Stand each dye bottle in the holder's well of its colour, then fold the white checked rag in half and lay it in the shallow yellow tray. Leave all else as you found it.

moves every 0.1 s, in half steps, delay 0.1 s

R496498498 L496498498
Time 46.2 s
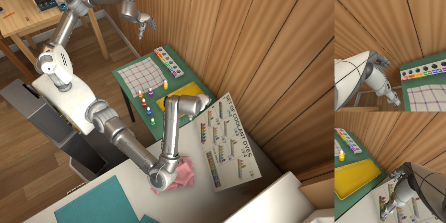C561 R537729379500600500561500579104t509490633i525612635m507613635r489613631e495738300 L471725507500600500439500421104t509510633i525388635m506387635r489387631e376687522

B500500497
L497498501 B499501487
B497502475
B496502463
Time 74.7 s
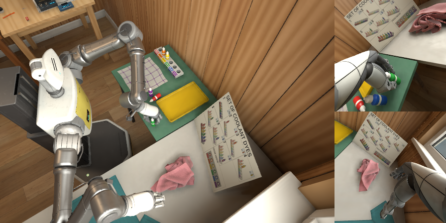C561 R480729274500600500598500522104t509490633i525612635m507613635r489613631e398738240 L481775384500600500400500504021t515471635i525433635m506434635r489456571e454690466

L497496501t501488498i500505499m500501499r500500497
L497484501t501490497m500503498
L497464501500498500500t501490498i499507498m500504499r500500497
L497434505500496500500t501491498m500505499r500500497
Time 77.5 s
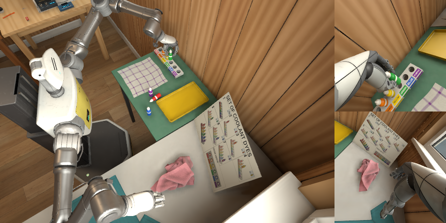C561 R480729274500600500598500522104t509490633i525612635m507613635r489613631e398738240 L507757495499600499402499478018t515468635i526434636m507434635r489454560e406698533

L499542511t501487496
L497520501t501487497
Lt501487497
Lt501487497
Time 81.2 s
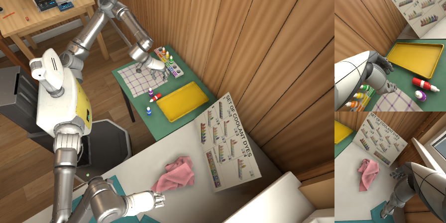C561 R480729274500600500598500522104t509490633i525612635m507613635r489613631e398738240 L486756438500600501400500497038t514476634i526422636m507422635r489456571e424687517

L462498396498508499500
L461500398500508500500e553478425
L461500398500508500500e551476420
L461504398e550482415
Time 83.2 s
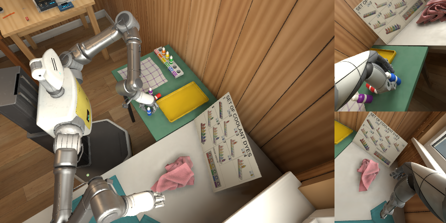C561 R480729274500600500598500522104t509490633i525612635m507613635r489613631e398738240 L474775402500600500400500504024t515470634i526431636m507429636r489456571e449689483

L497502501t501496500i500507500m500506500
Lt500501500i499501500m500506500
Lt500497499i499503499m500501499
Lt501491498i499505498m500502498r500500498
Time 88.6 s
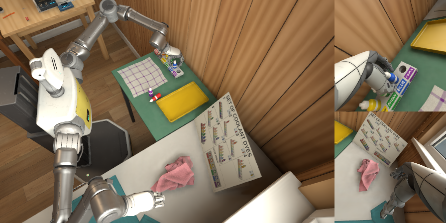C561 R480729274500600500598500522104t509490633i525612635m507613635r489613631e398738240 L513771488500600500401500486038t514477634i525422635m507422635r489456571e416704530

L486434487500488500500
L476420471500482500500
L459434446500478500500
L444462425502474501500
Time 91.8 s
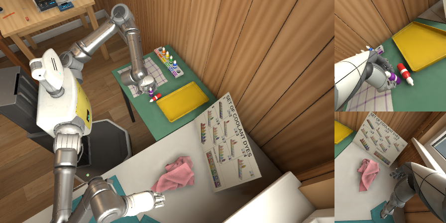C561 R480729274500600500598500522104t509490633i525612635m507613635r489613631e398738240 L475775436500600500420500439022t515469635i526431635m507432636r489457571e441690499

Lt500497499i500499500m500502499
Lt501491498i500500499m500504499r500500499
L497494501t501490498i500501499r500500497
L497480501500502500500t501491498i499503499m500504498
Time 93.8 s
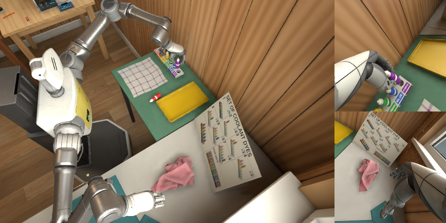C561 R480729274500600500598500522104t509490633i525612635m507613635r489613631e398738240 L519759478500600500401500487019t516466634i526431635m507432635r489454560e422700524

L506546507t501489497
L497520501t501489497
L496506500t501489497
Lt501489497
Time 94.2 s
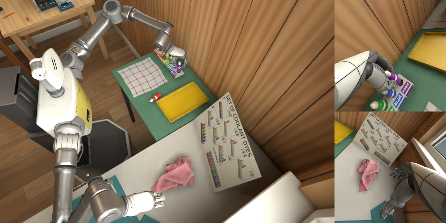C561 R480729274500600500598500522104t509490633i525612635m507613635r489613631e398738240 L520765479500600500401500487019t516466634i526431635m507432635r489454560e423702524

Lt501489497
L497502501t501489497
L497508501t501489497
L496516500t501489497
L496522500t501489497
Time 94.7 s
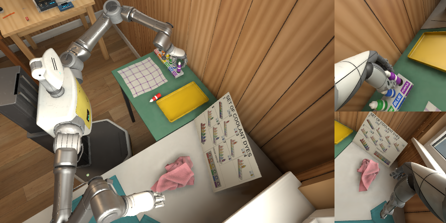C561 R480729274500600500598500522104t509490633i525612635m507613635r489613631e398738240 L519767479500600500401500487019t516466634i526431635m507432635r489454560e423702525

L497526501t501489497
L499524502t501489497
L497520501t500492498i500503499m499505498
L497512501t500498500i500501500m500501500
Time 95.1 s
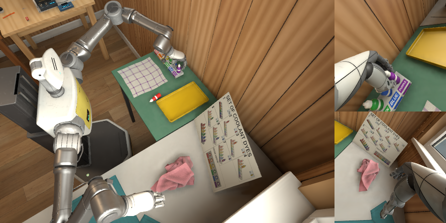C561 R480729274500600500598500522104t509490633i525612635m507613635r489613631e398738240 L520772479500600500401500487019t516466634i526431635m507432635r489454560e424705525

L497506501t500501500i500499500m500499500
hold
Li500499500m500499500
Lt500501500i500499500m500499500
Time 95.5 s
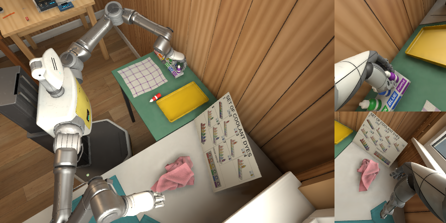C561 R480729274500600500598500522104t509490633i525612635m507613635r489613631e398738240 L519773479500600500401500487022t515468634i526430635m507431636r489454560e424705525

Lt500503500i500496500m500496500
Lt499508500i500493500m500492500r500501504
Li500493500m500492500r500501506
Li500497500m500495500r500501506
Lr500501506
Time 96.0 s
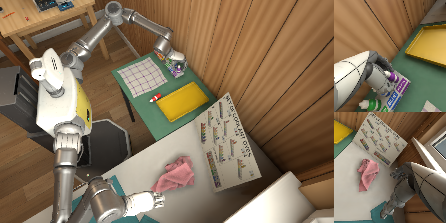C561 R480729274500600500598500522104t509490633i525612635m507613635r489613631e398738240 L519774479500600500401500487038t514476634i526422635m507422636r489455566e424705525

L497490501r500501505
L497476501r500501504
L497454501
L496430498
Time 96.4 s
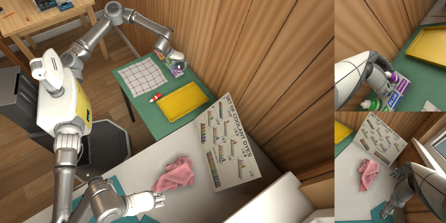C561 R480729274500600500598500522104t509490633i525612635m507613635r489613631e398738240 L519770479500600500401500487038t514476634i526423635m507422636r489456571e423703525

L486420487
L471430467
L464450459
L470472466
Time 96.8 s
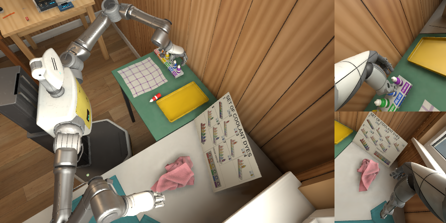C561 R480729274500600500598500522104t509490633i525612635m507613635r489613631e398738240 L516755474501600500401501487038t514476634i526423635m507422636r489456571e421696524

L481486480
hold
hold
hold
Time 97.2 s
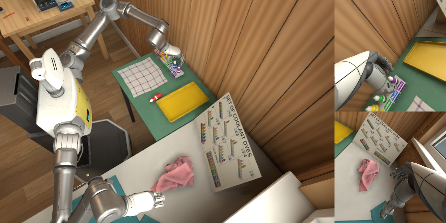C561 R480729274500600500598500522104t509490633i525612635m507613635r489613631e398738240 L512753470500600500401500487038t514476634i526423635m507422636r489456571e421695523

hold
Li500499500
Lt499504501i499494502m499505498
Lt498514502i497483503m498519486
Lt496525501i494474501m499529466
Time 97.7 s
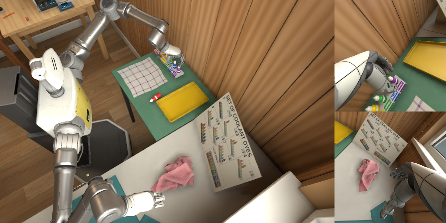C561 R480729274500600500598500522104t509490633i525612635m507613635r489613631e398738240 L512753470500600500401500487047t512486636i524410638m505436626r489456571e421695523

Lt496527498i493475498m501524457
Lt497520497i494483496m501510466
Lm501502480
Lm500500491
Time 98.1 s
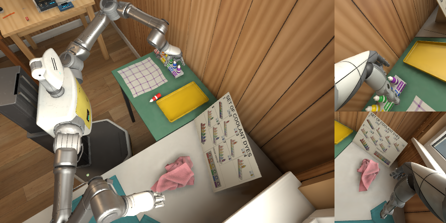C561 R480729274500600500598500522104t509490633i525612635m507613635r489613631e398738240 L512753470500600500401500487072t509509633i517390635m506453585r489456571e421695523

Lm500500495
L496498498t501495501i500502501
L487498490503506499500t501492501i499506501
L478498476505514498500t502490501i500509501e497490496
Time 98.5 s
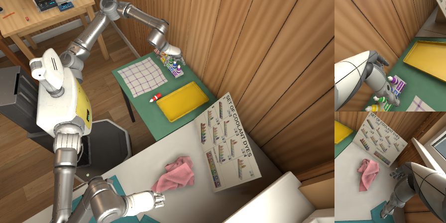C561 R480729274500600500598500522104t509490633i525612635m507613635r489613631e398738240 L512753469500600501401500489067t509505634i517392635m506453580r489456571e421695523

L467498462509522495500t502490500i500510500
L460498453513528495500t502490500i500510500
L458498452513532495500t502489500i500510500
L461500455513534495500t502489500i500510500
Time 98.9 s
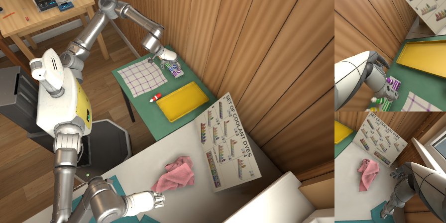C561 R480729274500600500598500522104t509490633i525612635m507613635r489613631e398738240 L504753460505599509400504509048t512492634i516405636m506453580r489456571e420692523

L462500458513534495500t502489500i500510500
L462498458513532495500t502490500i500510500
L464498459513532495500t502491500i500511500
L464498459513532495500t501492500i499511499
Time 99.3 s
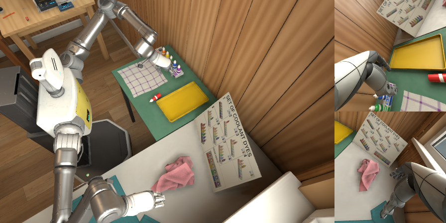C561 R480729274500600500598500522104t509490633i525612635m507613635r489613631e398738240 L496753450513597519407506536026t514478634i517420636m506453580r489456571e419691522

L462500458513534495500t501493500i500506499
L462500458513534495500t500502500i500502500
L460500457513532495500t500499499i501506499m500500499r500500499e509486486
L458502454513532495500t500501500i499500500m500500501r500501500
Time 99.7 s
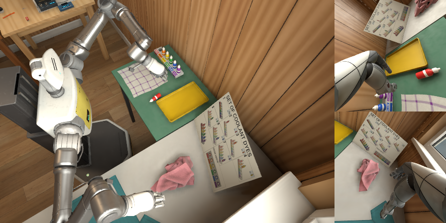C561 R480729274500600500598500522104t509490633i525612635m507613635r489613631e398738240 L490753442522595524417505556022t514476634i517425635m506453580r489456571e420689520

L452510447512530497500t501496500i500502500m500500501
L449520443510524498500t500499500i500499500m500500501r500500501
L451534444507518499500t500495499i500506499m500500498r500499499
L454546448505514498500t500499500i499501500m500499500r500499500
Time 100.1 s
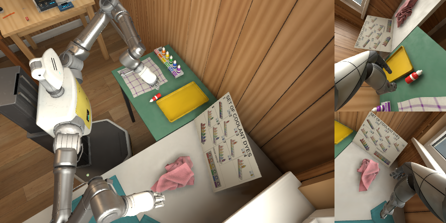C561 R480729274500600500598500522104t509490633i525612635m507613635r489613631e398738240 L480757430529592527429501571017t515473633i517426635m507453580r489457571e426687515

L460560457504510497500t500499500i500501500m500499500
L468566465503508499500t500495499i501504499m500500499r500500498
L478556476503506499500t500500501i500499501m500500501r500501500
L486538487501506498500t500499500i500502500m500501500
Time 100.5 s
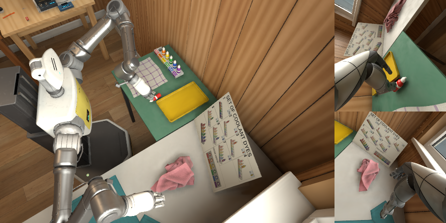C561 R480729274500600500598500522104t509490633i525612635m507613635r489613631e398738240 L473771421532591528434500576014t515471634i517428635m507453580r489457570e435692508

L493518497500502500500t499503501i499497501m500500501
Le503498495
L497498501
hold
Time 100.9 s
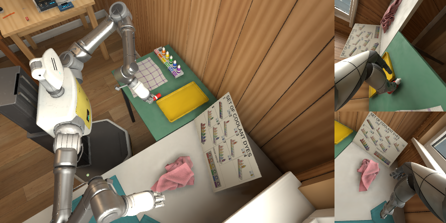C561 R480729274500600500598500522104t509490633i525612635m507613635r489613631e398738240 L473773421532591528435500576017t515472634i516426636m507453580r489457571e437693507

L499500502
L499508506498502499500
L502518510495504496500
L506528511494504495500
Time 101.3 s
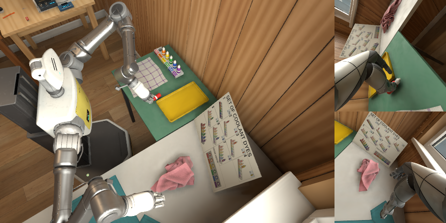C561 R480729274500600500598500522104t509490633i525612635m507613635r489613631e398738240 L474775422533591526436502577017t515472634i516426636m507453580r489457571e436695509

L507536514494504495500t501498500i500503500
L507532512495502496500t501495500i500506500
L507522508t501495500
L503510504t501495500i500506500
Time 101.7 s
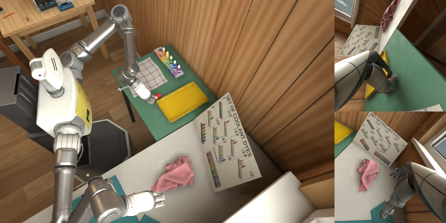C561 R480729274500600500598500522104t509490633i525612635m507613635r489613631e398738240 L476782424536591522437506578010t516468634i517431636m507453580r489457571e436702512

L501504503t501496500i501506500
Lt501496500i501506500
L499500502t501496500i501506500
Lt500497499i500504498
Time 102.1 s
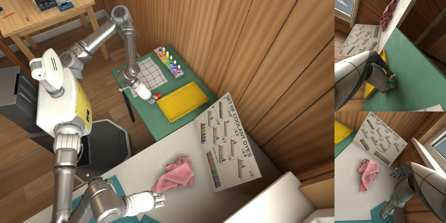C561 R480729274500600500598500522104t509490633i525612635m507613635r489613631e398738240 L476782424536590522437506578005t516465635i517436636m507453580r489457571e436702512

Lt501493498i501508497m500500498r500499498
Lt501489496i502511495m500500496r500500497
Lt501488496r500500497
L497496501t501488497i501511497m500500497r500500497
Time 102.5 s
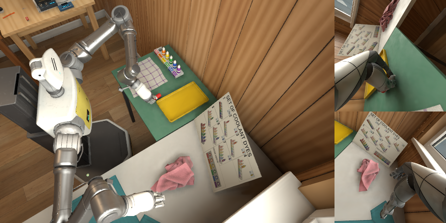C561 R480729274500600500598500522104t509490633i525612635m507613635r489613631e398738240 L476782424536591522437506578004t516465634i518437635m507453577r489457568e436702512

L497482501t501488497i501511497m500500497r500500497
L498464504498500499500t501489497m500500497r500500497
L501448516491494500500t501489497m500500497r500499497
L502438529484488501500t501488496m500500497r500499497
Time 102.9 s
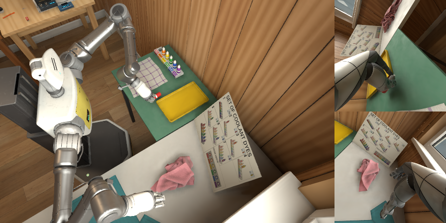C561 R480729274500600500598500522104t509490633i525612635m507613635r489613631e398738240 L476776425536591521436508576004t516465634i517437636m507453573r489456564e432698514

L501438540478484501500t501488496m500500497r500499497
L502444543473480501500t501488496m500500497
L504454544468478503500t501489497m500500497r500499498
L506458545468478503500
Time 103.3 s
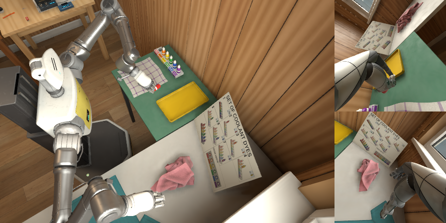C561 R480729274500600500598500522104t509490633i525612635m507613635r489613631e398738240 L477764433533594507426521564004t516465634i517437636m507452570r489455561e418696526

L504466548469478501500t501489497m500499498r500498499e431504543
L503472550469478501500t501488497
L503476550468478503500
L502480552468476503500
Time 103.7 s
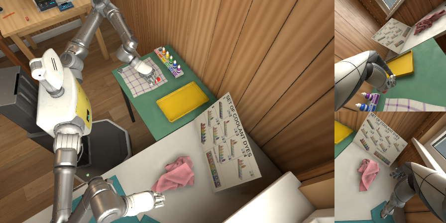C561 R480729274500600500598500522104t509490633i525612635m507613635r489613631e398738240 L478758443531595490416532544005t516465634i517437636m507451568r489453560e403698535

L504486553469476501500
L504490553471478502500t501488496
L503494554471478502500t501488496
L502496556469478501500t501488496
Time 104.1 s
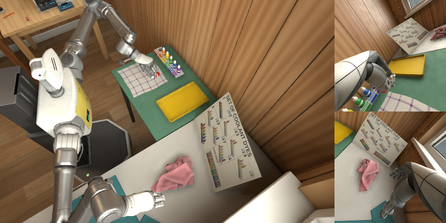C561 R480729274500600500598500522104t509490633i525612635m507613635r489613631e398738240 L479755453533591474410538520005t516465634i517437636m507451568r489453560e390702541

L502498558469478501500t501489497
L503498561469478501500
L504498563469476501500t501489497
L504498563471478502500t501488496
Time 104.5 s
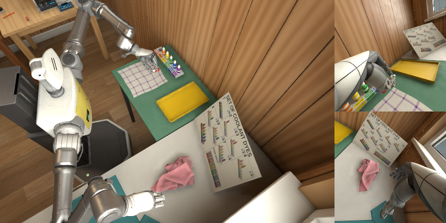C561 R480729274500600500598500522104t509490633i525612635m507613635r489613631e398738240 L481755466538583459408539495005t516465634i517437636m507451568r489453560e377705544

L502498556477482502500t501488496
L503498546482486500500t501488497
L502498525t501489497
L498498508t501489497
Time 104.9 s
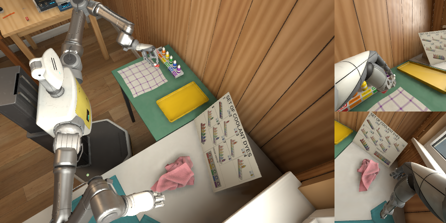C561 R480729274500600500598500522104t509490633i525612635m507613635r489613631e398738240 L482754475541577452409537481005t516465634i517437636m507451568r489453560e370705545

L497498501500500500500t501488496
Lt501488496
Lt501488497
L498498504t501489497
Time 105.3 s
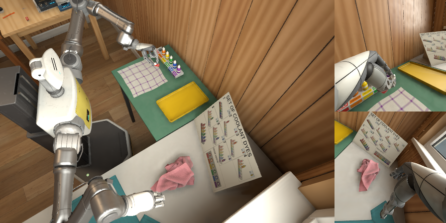C561 R480729274500600500598500522104t509490633i525612635m507613635r489613631e398738240 L482754475541577452409537481005t516465634i517437636m507451568r489453560e370705545

L500498518496496500500t501489497
L501498536488492501500t501488496
L502498556479486501500t501488496
L504498572473480501500t501488497
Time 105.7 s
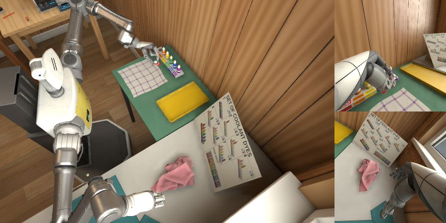C561 R480729274500600500598500522104t509490633i525612635m507613635r489613631e398738240 L482754482544574448410534473005t516465634i517437636m507451568r489453560e366705545

L504498577469476501500t501489497
L504498572469476501500t501489497
L503498570471476502500t501488496
L504498568471476502500t501488496
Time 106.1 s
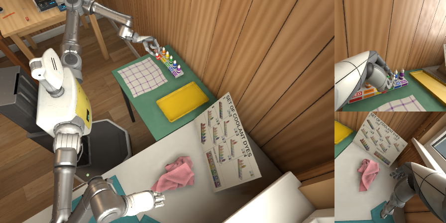C561 R480729274500600500598500522104t509490633i525612635m507613635r489613631e398738240 L484753497553561441417524451005t516465634i517437636m507451568r489453560e360705544

L505498571469478501500t501488497
L504498568471478502500t501489497
L502498552479484501500t501489497
L502498534488490501500t501488496
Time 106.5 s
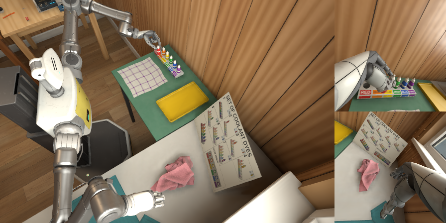C561 R480729274500600500598500522104t509490633i525612635m507613635r489613631e398738240 L486753511561549438425511434005t516465634i517437636m507451568r489453560e357705544

L501498527491492500500t501488496
L500498524491494500500t501488497e499492497
L501498527491494500500t501489497e503486495
L503494528494492499500t501489497e504482497
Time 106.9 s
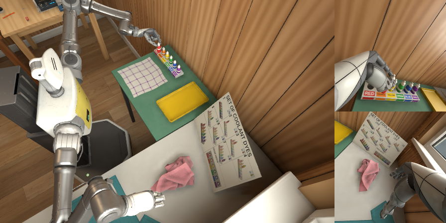C561 R480729274500600500598500522104t509490633i525612635m507613635r489613631e398738240 L486753516564546438428507431005t516465634i517437636m507451568r489453560e357704544

L501500527494494499500t501488496e507478494
L500506529496496500500t501488496e517470492
L501512531t501488497e520476494
L503514532t501489497e520486496
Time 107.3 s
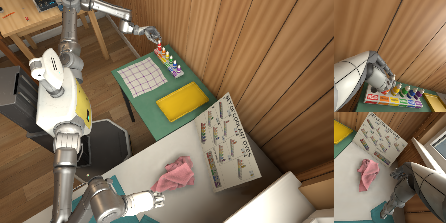C561 R480729274500600500598500522104t509490633i525612635m507613635r489613631e398738240 L487755523566543438430504429005t516465634i517437636m507451568r489453560e358699542

L502520529t501489497e521494499
L502526525t501488497e525506503
L500532520t501488496e522510506
L498522510t501488496e522508504
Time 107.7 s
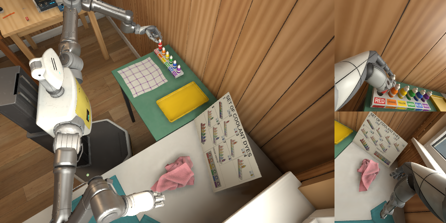C561 R480729274500600500598500522104t509490633i525612635m507613635r489613631e398738240 L488760528565544438430503429005t516465634i517437636m507451568r489453560e360700543

Lt501488496e517498501
Lt501489497e516494499
Lt501489497e516494499
Lt501489497
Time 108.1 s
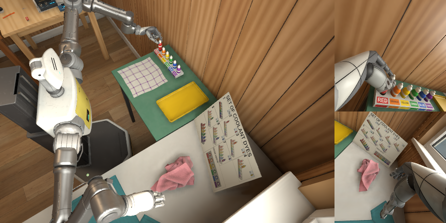C561 R480729274500600500598500522104t509490633i525612635m507613635r489613631e398738240 L488761528565545439430503428005t516465634i517437636m507451568r489453560e360701543

Lt501488497
L497500501t501488497
L501502498t501488497
L501508498498500499500t501488496
